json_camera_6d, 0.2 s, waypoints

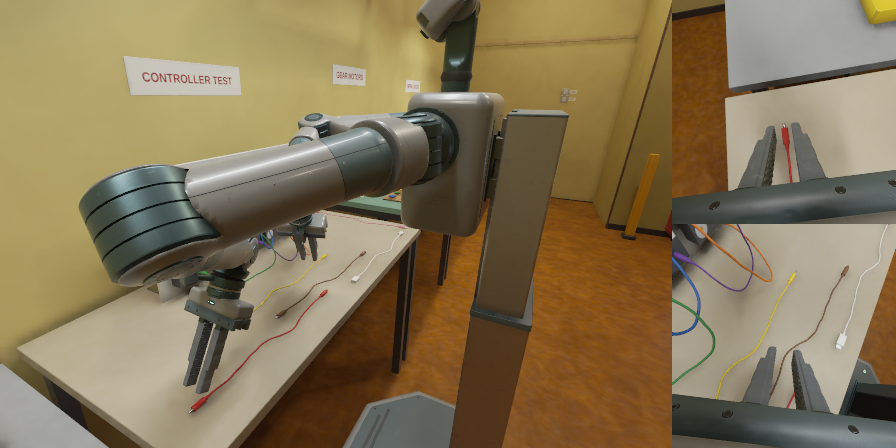R -80 93 1026, 8 63 77, 99 5 -14, 23. L -261 297 650, -26 96 -10, -87 -18 47, 23. Base. Camera 564, 1 -94 -35
{"right": {"position": [-0.080, 0.093, 1.026], "rotation": [0.131, -0.771, 0.623, 0.988, 0.053, -0.142], "gripper": 0.023}, "left": {"position": [-0.261, 0.297, 0.650], "rotation": [-0.430, -0.208, -0.879, -0.866, -0.181, 0.466], "gripper": 0.023}, "base": [0.000, 0.000, 0.000]}

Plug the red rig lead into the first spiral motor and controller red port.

{"right": {"position": [-0.050, 0.145, 1.015], "rotation": [0.356, -0.743, 0.567, 0.912, 0.144, -0.384], "gripper": 0.023}, "left": {"position": [-0.261, 0.297, 0.650], "rotation": [-0.430, -0.208, -0.879, -0.866, -0.181, 0.466], "gripper": 0.023}, "base": [0.000, 0.000, 0.000]}
